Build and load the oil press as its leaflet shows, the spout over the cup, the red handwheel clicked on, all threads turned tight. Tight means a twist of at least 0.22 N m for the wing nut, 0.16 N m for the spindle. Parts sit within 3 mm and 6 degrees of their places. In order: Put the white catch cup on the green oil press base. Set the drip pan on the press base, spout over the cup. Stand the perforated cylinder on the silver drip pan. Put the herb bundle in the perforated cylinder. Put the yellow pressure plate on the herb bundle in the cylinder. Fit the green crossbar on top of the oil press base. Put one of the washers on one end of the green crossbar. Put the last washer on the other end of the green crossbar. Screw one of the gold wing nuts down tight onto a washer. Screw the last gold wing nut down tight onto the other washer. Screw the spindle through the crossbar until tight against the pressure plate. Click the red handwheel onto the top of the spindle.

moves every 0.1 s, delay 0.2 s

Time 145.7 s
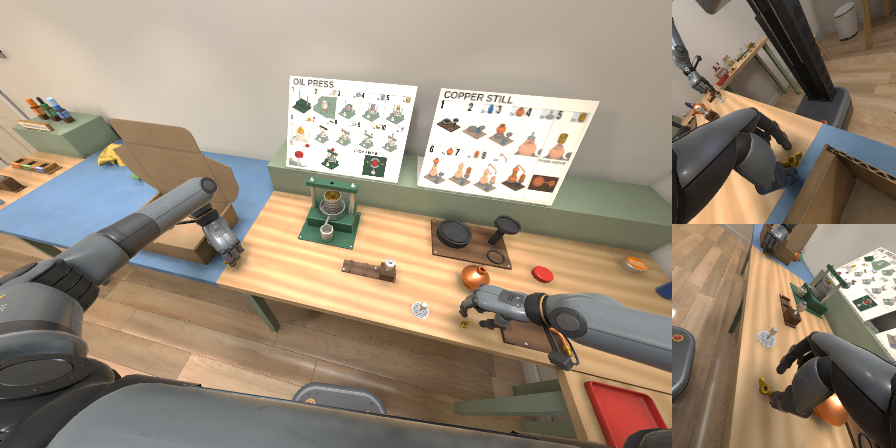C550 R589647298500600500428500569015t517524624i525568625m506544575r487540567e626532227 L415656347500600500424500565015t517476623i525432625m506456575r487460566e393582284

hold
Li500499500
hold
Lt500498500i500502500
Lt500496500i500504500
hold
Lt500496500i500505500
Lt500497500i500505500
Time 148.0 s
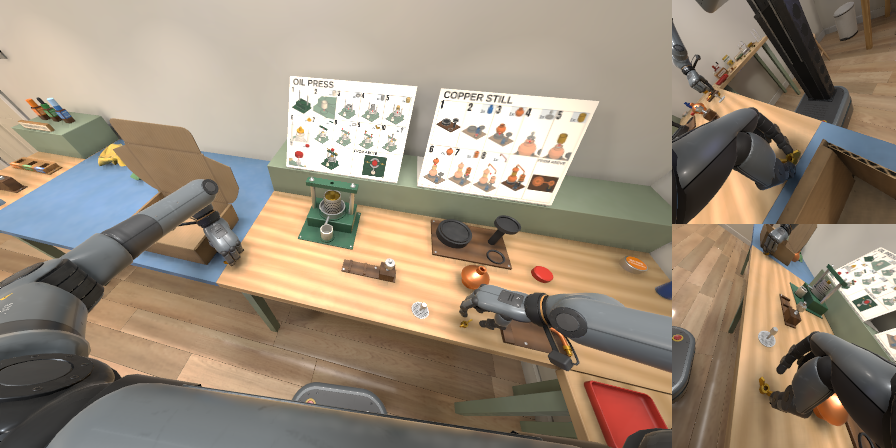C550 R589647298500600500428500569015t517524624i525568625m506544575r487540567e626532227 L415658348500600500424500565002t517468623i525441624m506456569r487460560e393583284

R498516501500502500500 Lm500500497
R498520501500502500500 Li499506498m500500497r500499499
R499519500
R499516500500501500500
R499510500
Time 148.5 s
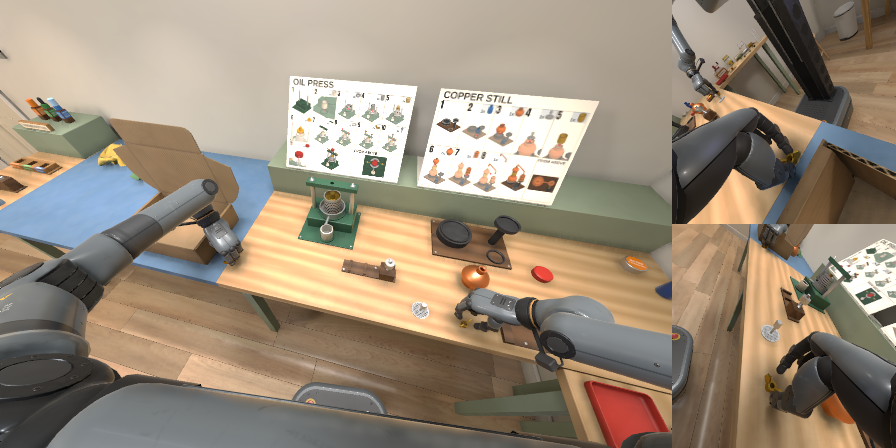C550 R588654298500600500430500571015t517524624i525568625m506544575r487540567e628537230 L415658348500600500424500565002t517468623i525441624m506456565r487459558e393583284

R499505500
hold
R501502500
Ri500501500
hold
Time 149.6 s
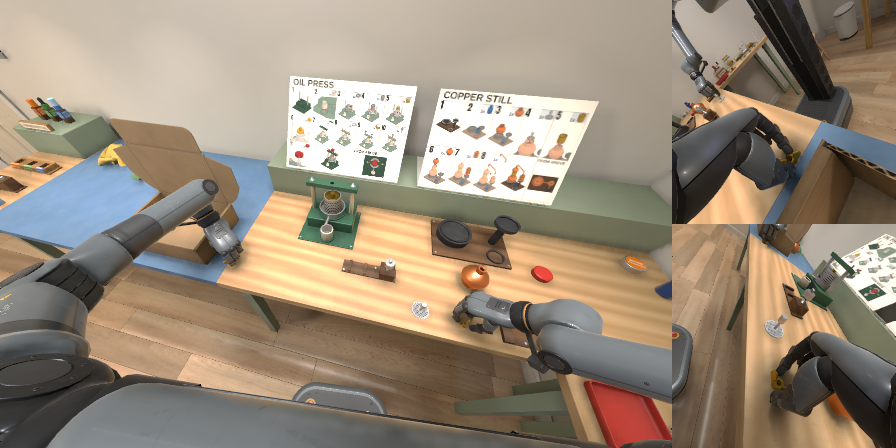C550 R588658298500600500431500572011t517527624i525564625m506544575r487540567e629541231 L415658348500600500424500565002t516468623i525441624m506456564r487458557e393583285

Rt499506500i499495500
Rt499507499i499495500
Rt499508499i499495500
Rt500504499i500498500
Rt501507498i500496498m500500499r500500499
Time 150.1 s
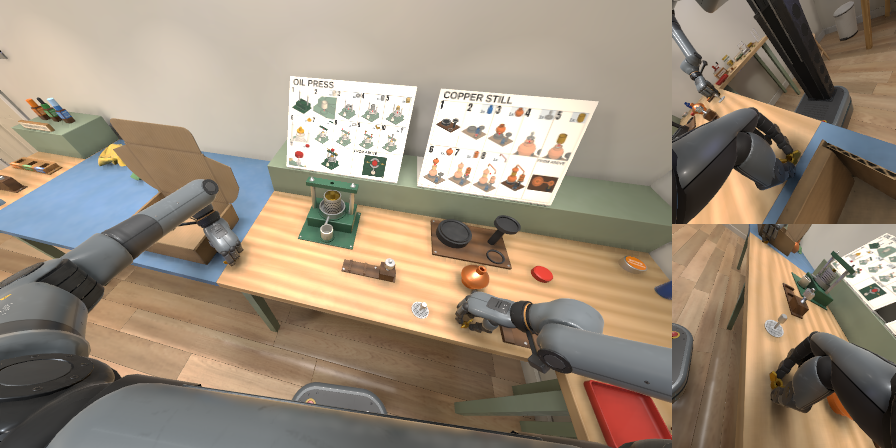C550 R588658298500600500431500572005t517530624i524558625m506544575r487540567e629541231 L415658348500600500424500565002t516468623i525441624m506456564r487458557e393583285

Rt501511497i499492497m500500497r500500497
hold
Rm500500497r500500497
Rm500500497r500500497
R501501501 L500501500
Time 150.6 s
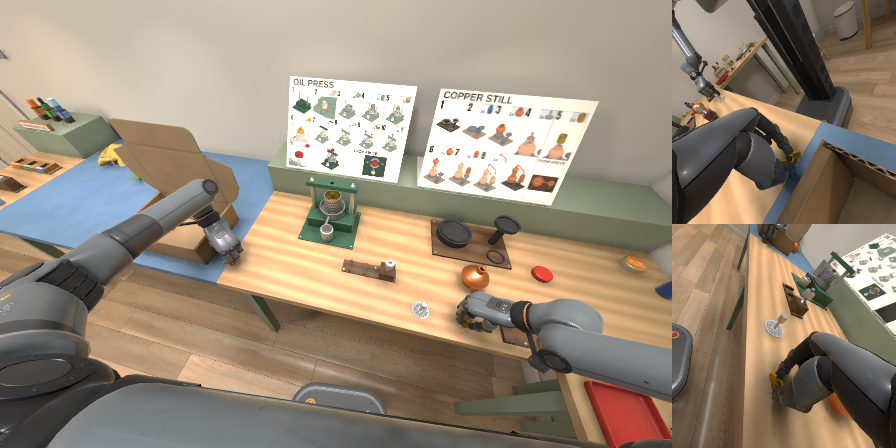C550 R588658298500600500431500572002t516531624i524557625m506544572r487540564e628541231 L415658348500600500424500565002t516468623i525441624m506456564r487458557e393583284

R501497501t502510497m500500497r500500497 L501497500
R500492502 L503491501500499500500
R498482507t503509498m500500497r500500497 L509481503500496500500t503494499i500504499m500499500r500499499
R494475514 L516474504500492500500t503497499i500502499m500500501r500500501
R489471524m500500497r500501498 L527469507500488499500t502497499m500500503r500501502
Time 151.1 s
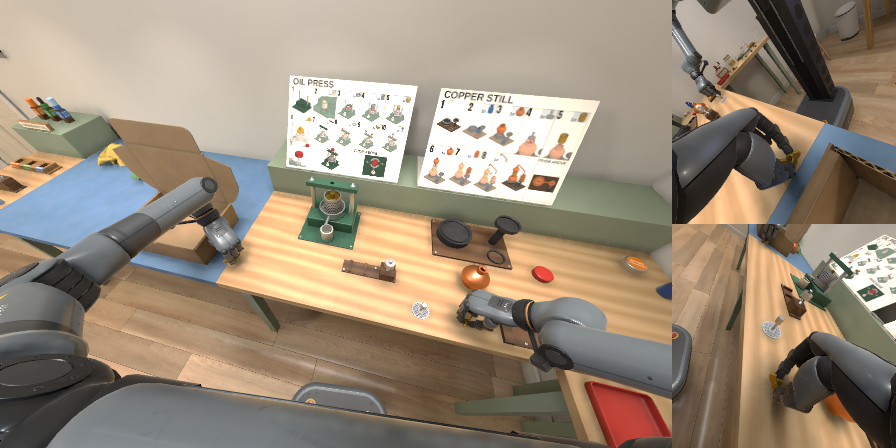C550 R588657298500600500431500572002t515532623i524557625m506544569r487540560e628540230 L416656348500600500424500565002t516468623i525441624m506456564r487458557e392582283

R485470532 L535466511500484500500i500503499r500501503
R483472539t503509498i499492497m500500497r500501499e500501516 L540466515499481500500t500497500m500500503e498490503
R482475543 L541467517499480499500
R481478546m500501499r500501499 L541468520500479499500
R481481545501501500500 L541469522500478500500t500496499i499504499r500500501
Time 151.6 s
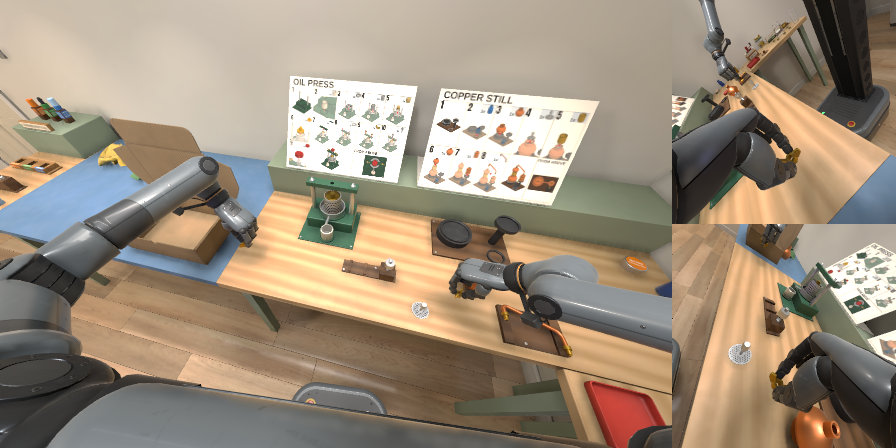C550 R581641315500600500431500572002t516532624i524557625m506544564r487541558e628537234 L433638354499600499409500541003t518468623i525440625m506456567r487458560e390578283

R482483542501501500500 L541470525500478500500t500495498i499505499m500500499
R485486535 L540472527500477499500t500494498r500500499
R490491525 L539474530500477499500t501494498i500506498m500500498
R494494515 L537474532501477500500i499507498m500500497r500499497
R497497507 L535474534501477500500t501493499i499508498
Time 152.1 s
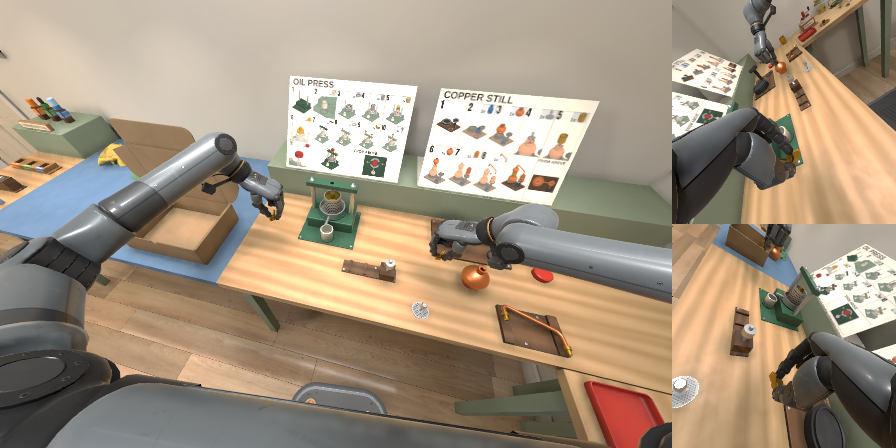C550 R572631337500600500431500572002t516532624i524557625m506545564r487542557e627543249 L455622367500600499400500500002t517467623i525440625m506456567r487458560e394576289

L533474536501477500500r500499498
Rt504508498r500501499 L530474539501477500500
L527476540501478500500
L522482535500481500500
L517488529500485500500
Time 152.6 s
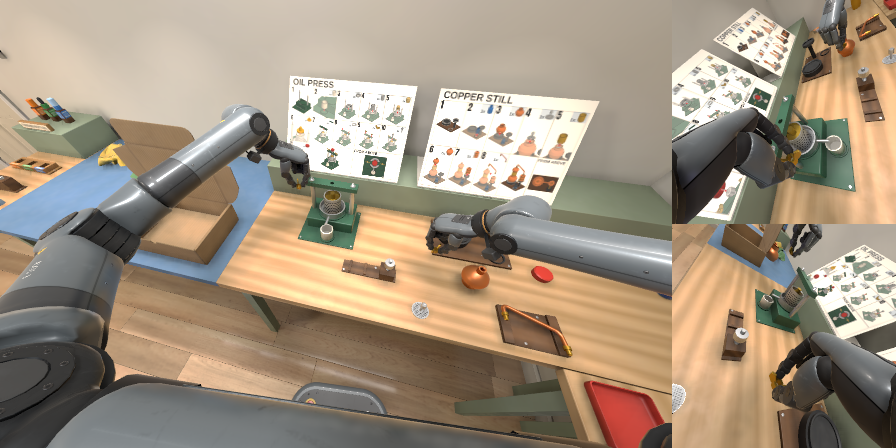C550 R571630340500600500431500572003t517532624i524558625m506545564r486543556e626544252 L473608387500600500409500459002t516467624i525441625m506456564r486457557e405573302

L511495520501490500500e514493510
L505501511501494500500
L501502505501497500500t502494498i499506498m500499499
Lt502497499i500503499m500500501r500501501
Lm500500502r500501502
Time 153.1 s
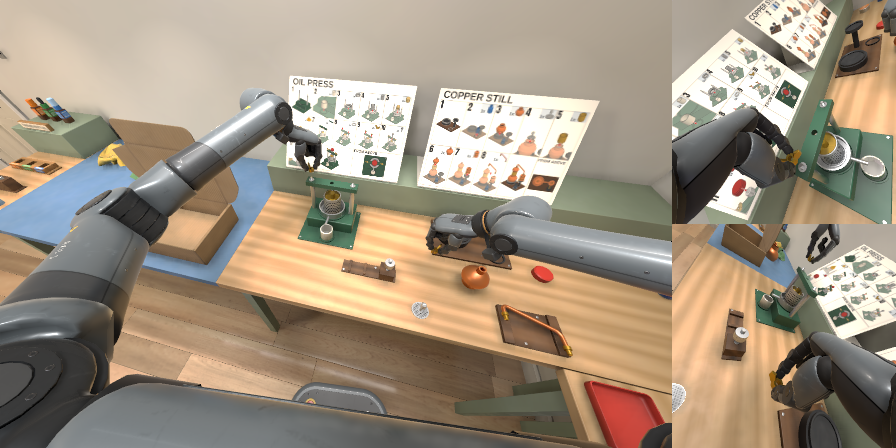C550 R571631339500600500431500572003t518532624i524558625m506545564r486543556e626544252 L480603398501600500420500440002t516467624i525441625m506456564r486457557e415569309

Lm500501503r500501503
Lm500500503
hold
L499501500
L499503500
L499504500
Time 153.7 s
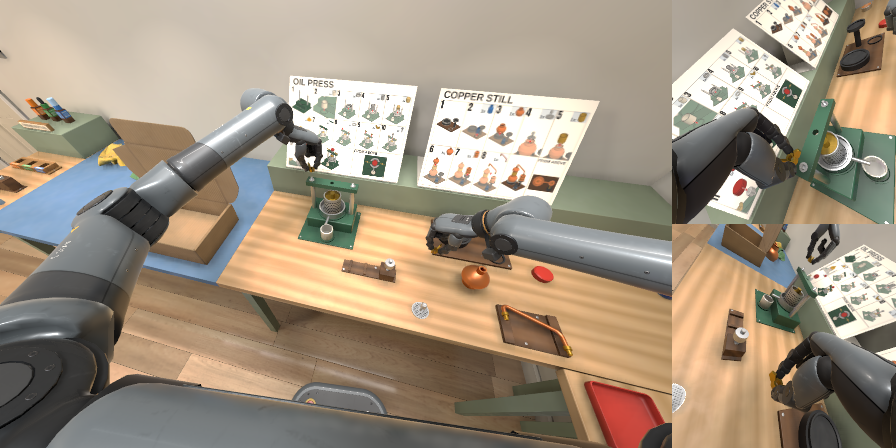C550 R571630339500600500431500572003t518532624i524558625m506545564r486543556e626544252 L480603399501600500420501440003t517468623i525440625m506456568r487458560e416569309

L499505500
L500506500
L500506499
L500505499t500497499m500501501r500500501
Rt501508498 L499505500
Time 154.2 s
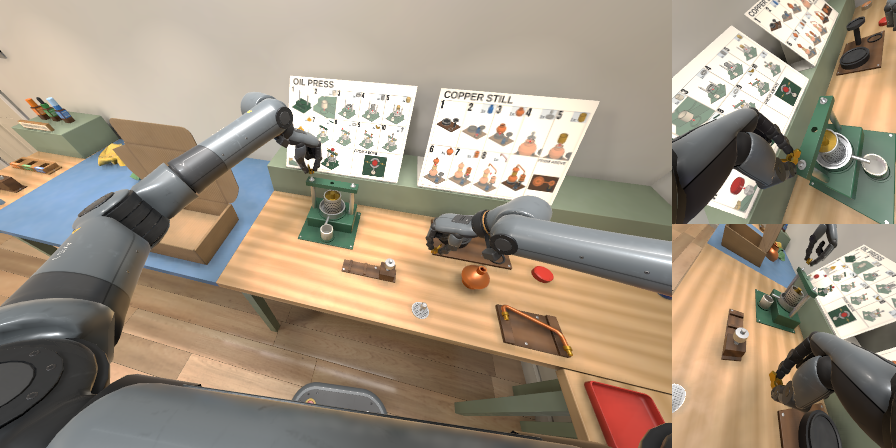C550 R571630339500600500431500572003t518532624i524558625m506545564r486543556e626544252 L480606399501600500420501440003t518468623i525440625m506456568r487458560e416570309

L500506500
L500506500
L500505500
L500505500
L500505500
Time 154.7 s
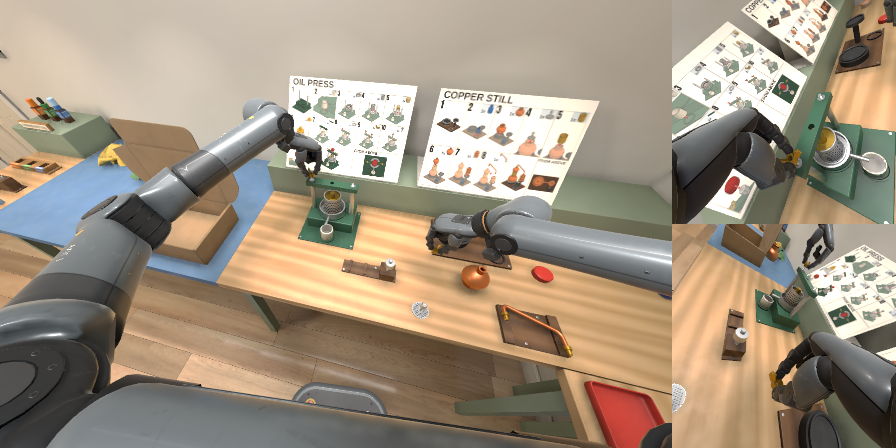C550 R571630339500600500431500572003t517532624i524558625m506545564r486543556e626544252 L480609399501600500420501440003t517468623i525441625m506457569r487458561e416572309

L499505500
L499504500
L500503500
hold
L500500500t501495499i500504499m500499499
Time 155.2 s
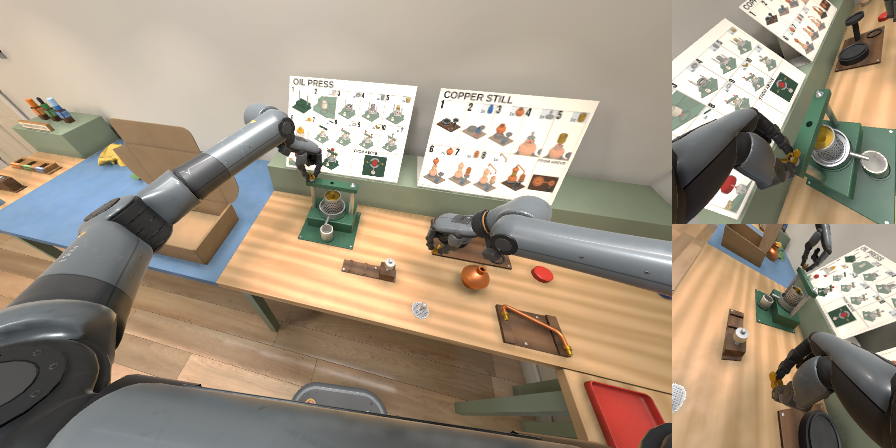C550 R571630340500600500431500572003t517532624i524558625m506545564r486543556e626544252 L480611399501600500420501440002t517468623i525441625m506457569r487458561e416573309

Lt501494499i499505498r500500499
Lm500499498
Li499506498
Lr500500499
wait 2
L500501498t501497499i500503499
L501501496t500501500i500499500
L501500493
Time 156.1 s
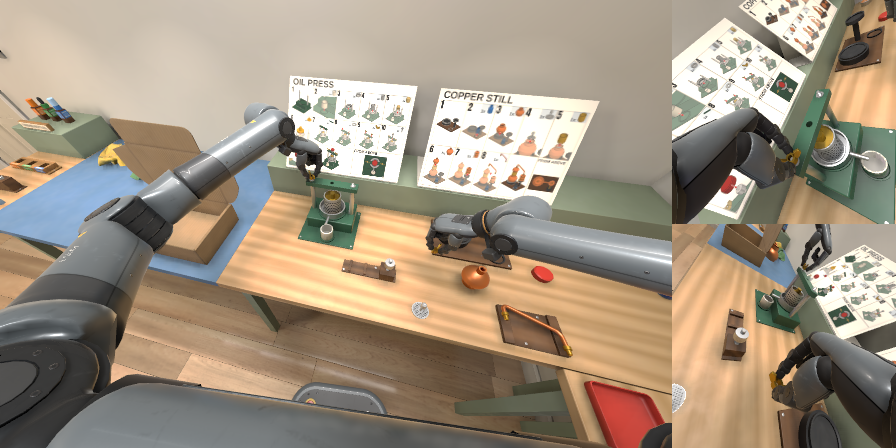C550 R571630340500600500431500572003t517532624i524558625m506545564r486543556e626544252 L480611399501600500420501440002t517467623i525441625m506455567r487458559e416572309

Rt503508498i499491496 L501500489t500502500i500499500
L496499486t500502500i500498500
L488499483t500504500i500497500
L482499484t501509500i501491499m500501503r500501503
L479499488t500513500i501487498m500501505r500501505
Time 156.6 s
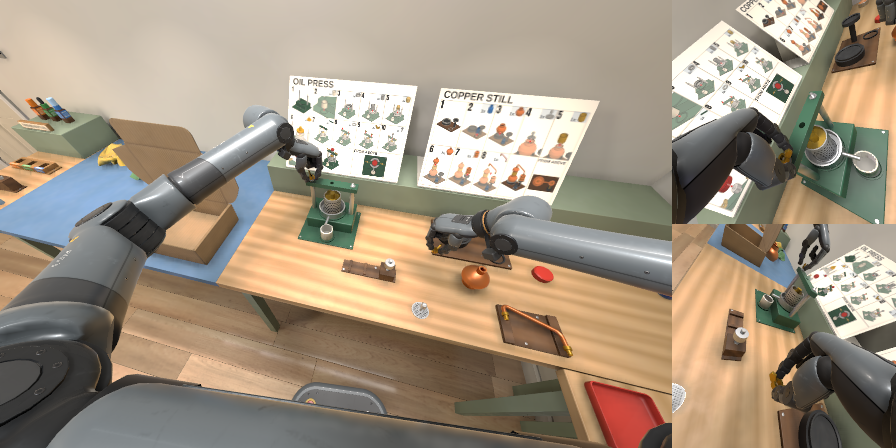C550 R571631339500600500431500572003t517532624i524557625m506545564r486543556e626544252 L480611394500600500420501440006t516469623i525438625m506455567r487458559e412574306

L479499497t500512500i501487498m500500506r500501505
L481498506i501491499m500500505r500500504
L486499514r500500503
L494499519i500499500
L501499521i500501500m500500501
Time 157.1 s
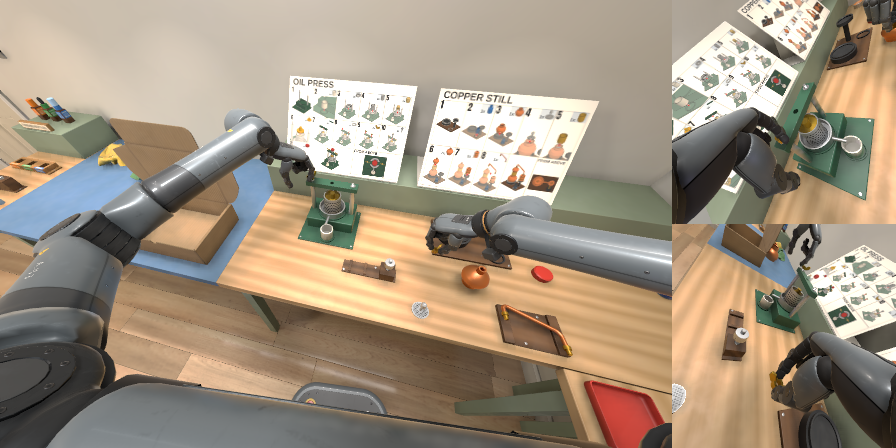C550 R571630340500600500431500572003t517532624i524557624m506545564r486543556e626544252 L470611390500600500420500440029t516483623i527419624m506456573r487460565e405574301

L509500519
L515502513i500499501
L521502505
L521502495i500498501
R501500499 L518500487
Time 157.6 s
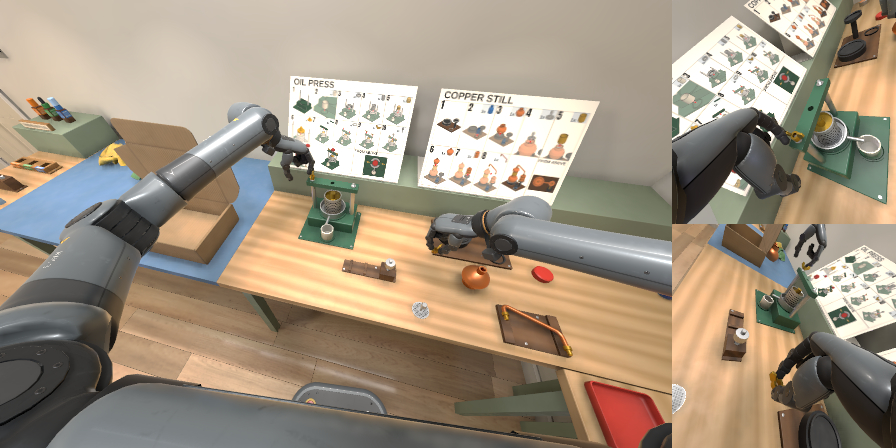C550 R571630340500600500431500572003t517532624i524557624m506545564r486543556e627544252 L471610399501600500420501441029t516485623i526422624m506456575r487459566e412572306

L509500482
R500499499 L500500480i500500501
R499499500 L490500483i500502500
L483500488i500504500
L481500497i499506499
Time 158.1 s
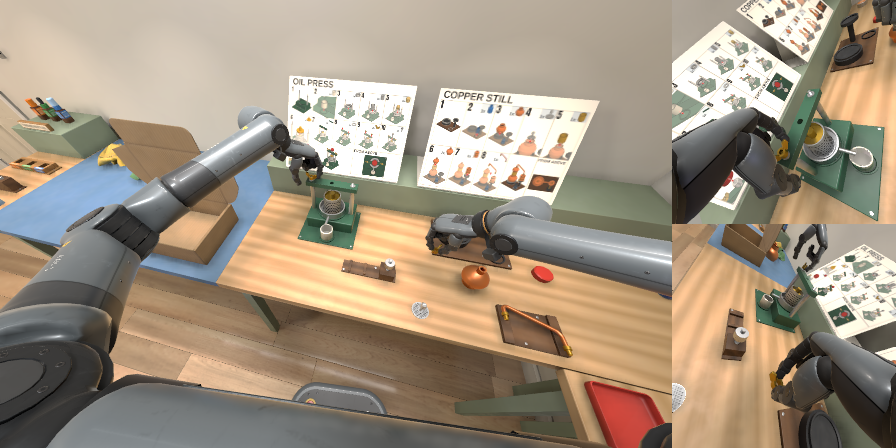C550 R571631339500600500431500572003t517532624i524557624m506545564r486543556e626544251 L477611392500600500420501440031t516485623i527419625m506456575r487459566e410574304

L481499505
L484500512i499507499
L490500518
L498500520i499505500
L506500519
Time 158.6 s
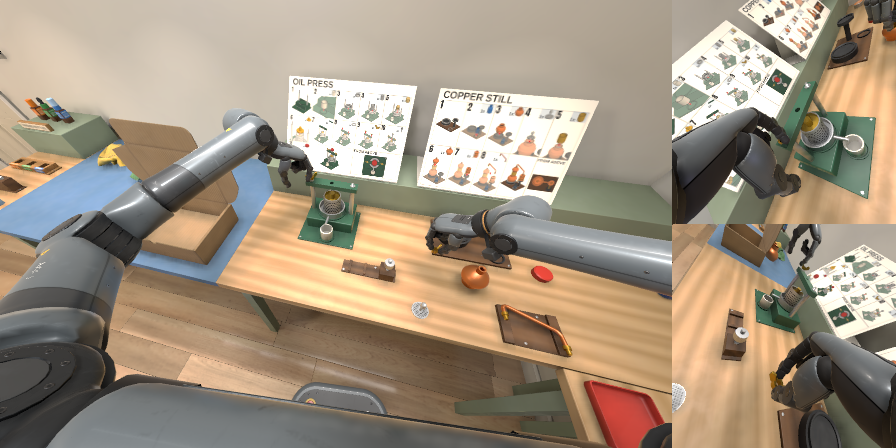C550 R571630340500600500431500572003t517532624i524557624m506545564r486543556e626544252 L469611392501600500420501441029t516485623i526422625m506456575r487459566e405574302

L514502514i500499500e515495511
L520502507i500496501
L520502497i500494501
R501500499 L519502489i501493501
L513501482i500493500
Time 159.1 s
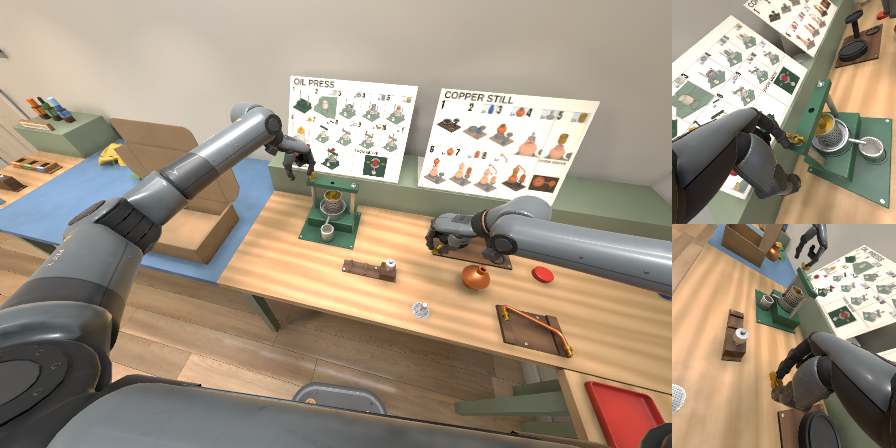C550 R571630340500600500431500572003t517532624i524557624m506545564r486543556e627544252 L473611399501600500420501440025t516485623i526430624m506456575r487459566e413572307

L504500479
L494499481i500498500
R499499500 L485500486
L481500494i500503500
L480500503i499505500
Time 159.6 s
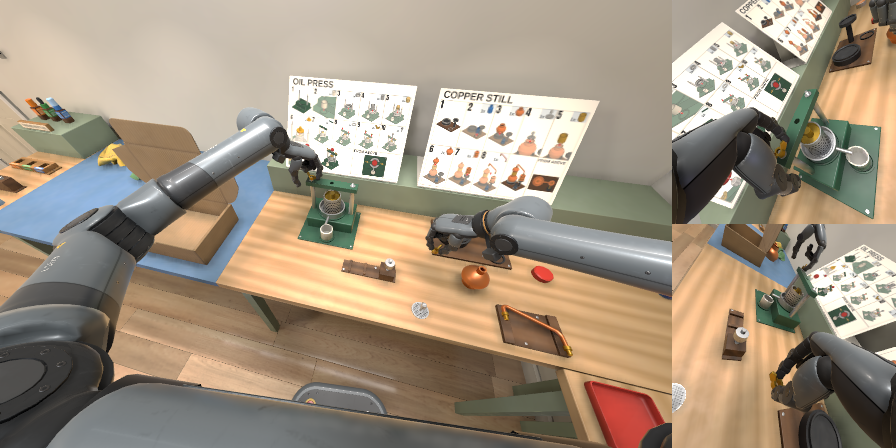C550 R571630339500600500431500572003t517532624i524557624m506545564r486543556e626544251 L477611392500600500420501440030t516484623i527419625m506456575r487459566e408574303

R500500500 L483500511i499506500
L489500517i499507500
L497501520
L505501520
L513503515
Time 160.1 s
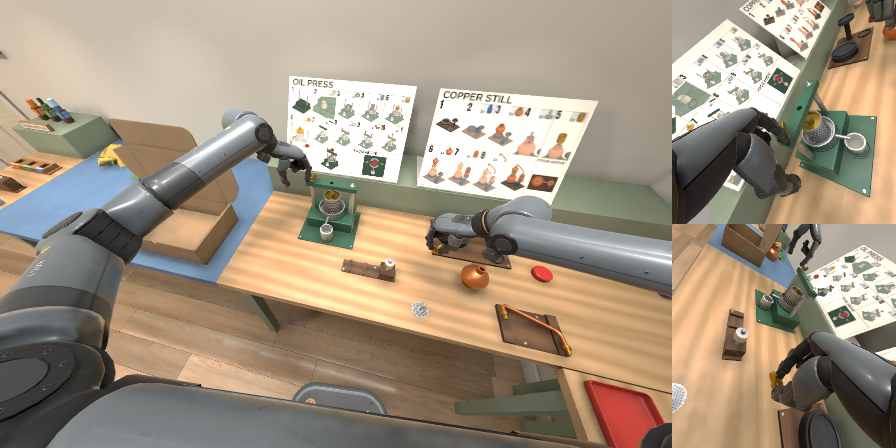C550 R571630340500600500431500572003t517532624i524557624m506545564r486543556e626544252 L469611392501600500419501441029t516485623i526421625m506456575r487459566e406573303

L519503508
L520502499i500496500
L519501491i500495500
R501500499 L515501484i500494500
R501499499 L506501479i500496500
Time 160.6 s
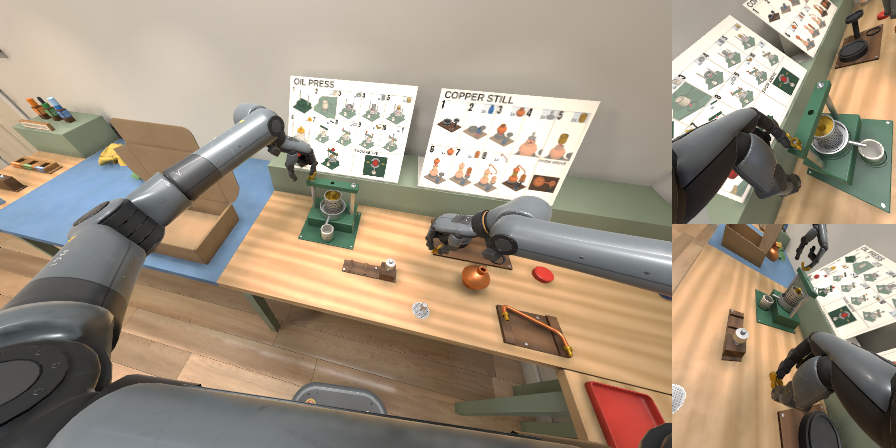C550 R571630339500600500431500572003t517532624i524557624m506545564r486543556e627544252 L474611398501600500420501440026t516485623i526428625m506456575r487459566e413573307

L496500480
R499499500 L487500484
Rt501509498 L482500493
L480500501i499504499
L483500509i499505499
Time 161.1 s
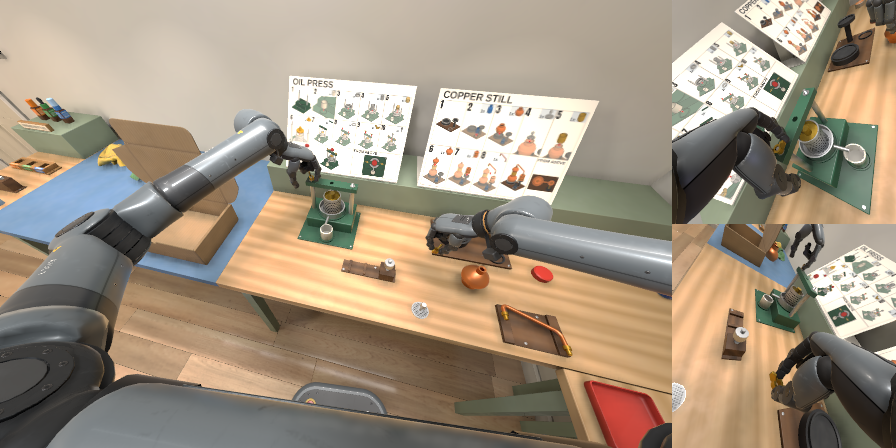C550 R571630340500600500431500572003t517532624i524557624m506545564r486543556e626544252 L475612390500600500420501440030t516484623i527418625m506456575r487459566e407575302

L487500516i499506499
L496500520i499505500
L503500521i499504500
L510501517e516495512
L517503510i500498501e514496510
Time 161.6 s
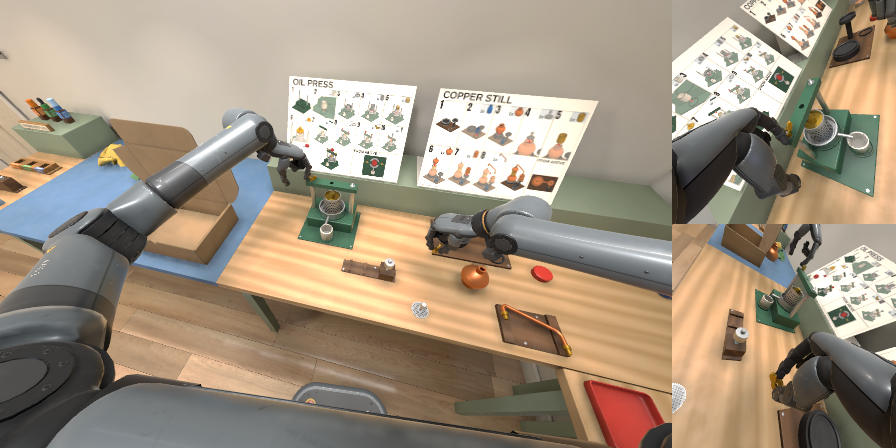C550 R571630340500600500431500572003t516532624i524557624m506545564r486543556e626544252 L469611395501600500419501441028t516485623i526424624m506456575r487459566e408574304

L520503501i500496501
L520503492i500494501
R501500499 L515501486i500494501
L507501480i500495501
L501499483
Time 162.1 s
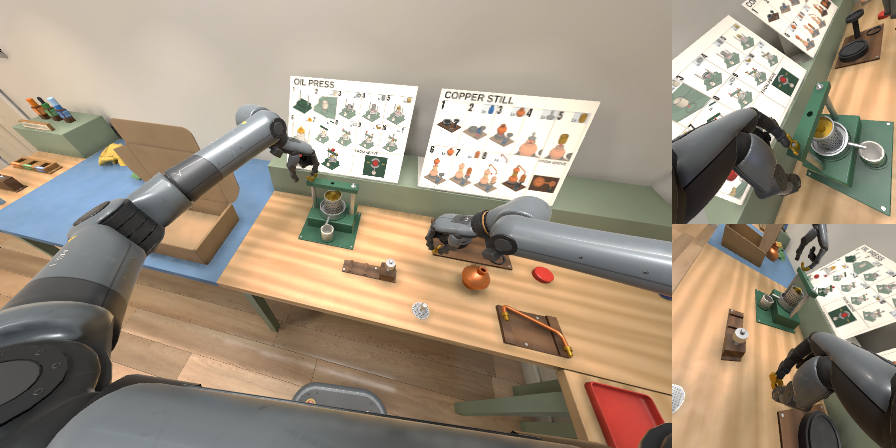C550 R571631339500600500431500572003t516532624i524557624m506545564r486543556e627544251 L476612397501600500420501440027t516485623i526426625m506456575r487459566e413573306

hold
Rt503509497 L499500498i500502499
Li499504499
hold
L498498499i499505499
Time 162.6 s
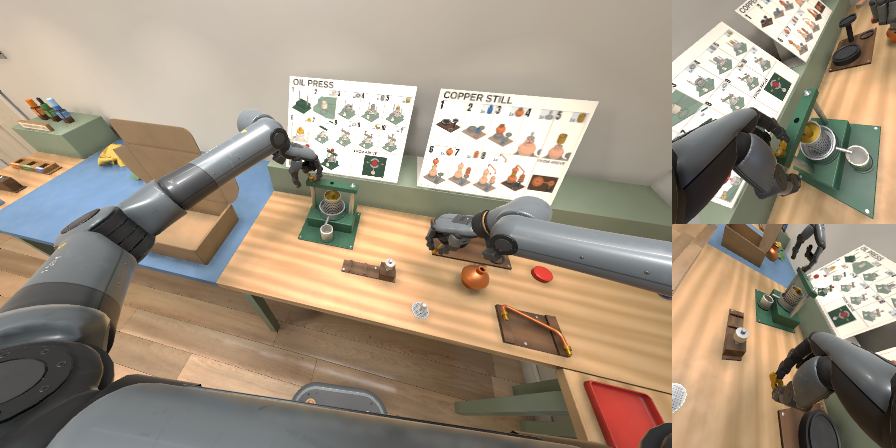C550 R571631339500600500431500572003t516532624i524557624m506545564r486543556e627544252 L477612392500600500420501440030t516485623i527419626m506456575r487459566e409574304

L496498497
R499499500 L495497497i499506500
L495498497
L495499496i499506500
L494499496
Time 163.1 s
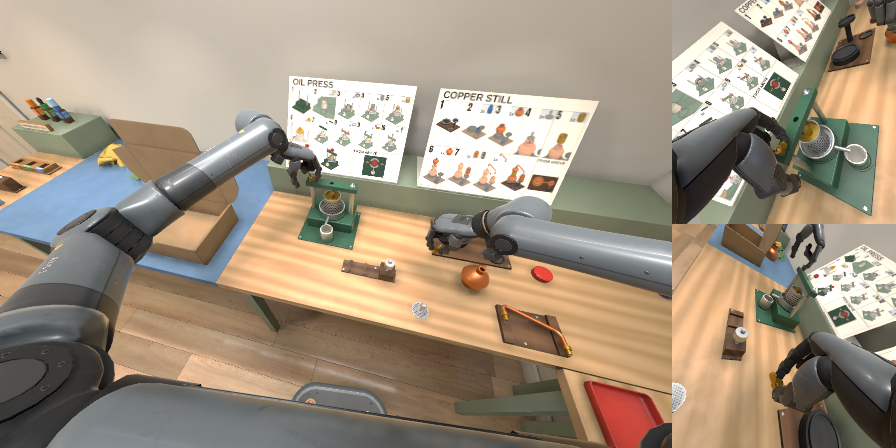C550 R571631339500600500431500572003t516532623i524557624m506545564r486543556e626544252 L476612391500600500420500440030t516485623i527421625m506456575r487459566e408574303

L494499497i499506499
L494499497i499507499
L493499498
L492500499i499508499
L492500499i499509499
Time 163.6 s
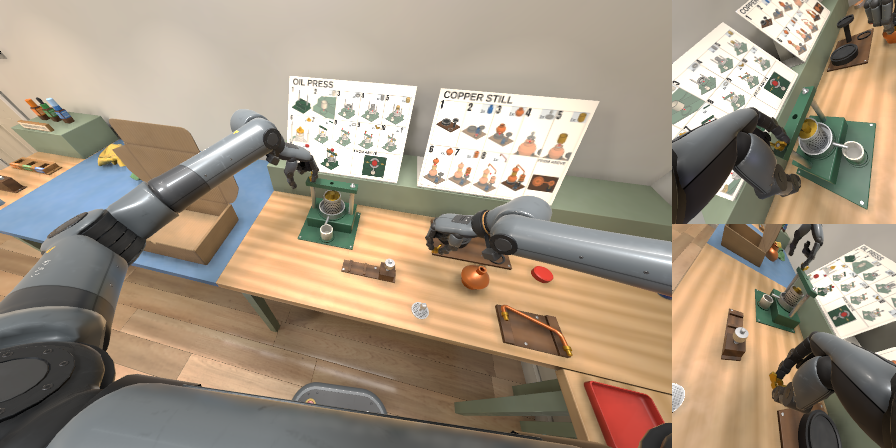C550 R571631339500600500431500572003t516532623i524557624m506545564r486543556e626544252 L474611390500600500420500440030t516485623i527420625m506456575r487459566e406574302

L491500500
L491500501i499511499
L490500502
Rt503509498 L490500503i499512498
L489500505i499513498
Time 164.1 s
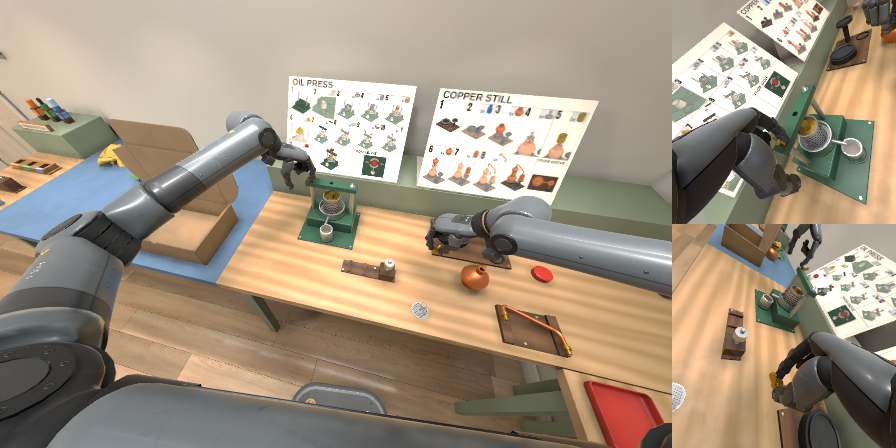C550 R571631340500600500431500572003t516532623i524557624m506545564r486543556e626544252 L472611390501600500419501441030t516485623i527420625m506456575r487459566e405574301

L488500506i499514498
L488500507
R497500501 L488500508i499514498
R497500501 L488500510i499515498
R498500501 L498501501500500500500 B500500500
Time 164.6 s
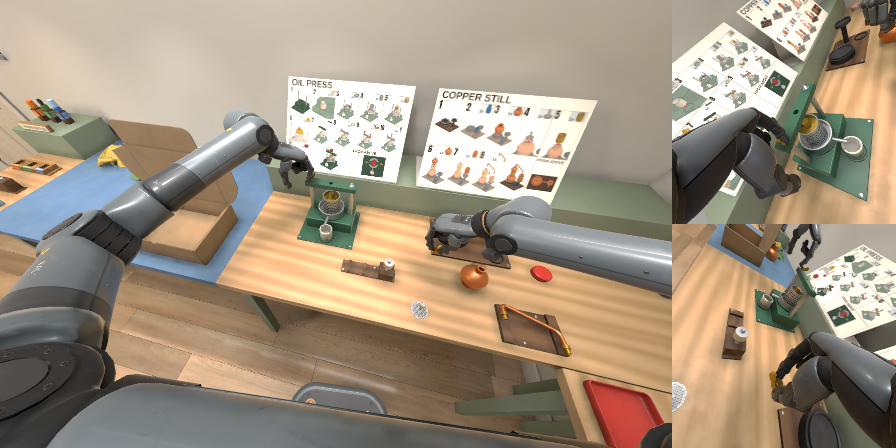C550 R570631340500600500431500572003t517532624i524557624m506545564r486543556e625544252 L470611391501600500419501442030t516485623i527420625m506456575r487459566e405574302

Li499514498
hold
R499499500 L496500501
L497500501i500503500
R500500500 Li500501500
